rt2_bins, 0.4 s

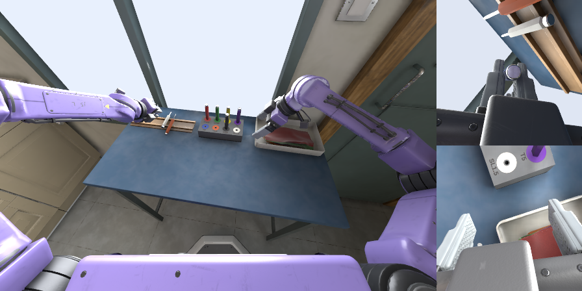R 545 -163 109, 23 44 -87, 94 -32 9, 93. L 648 277 96, 75 -11 -66, -31 82 -49, 15. Base. Head 0 52. Camera 125 0 518, 62 0 -79, 0 -100 0

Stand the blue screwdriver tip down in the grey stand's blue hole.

0 128 128 128 128 128 128 4 118 113 136 91 141 162 254 128 128 128 128 128
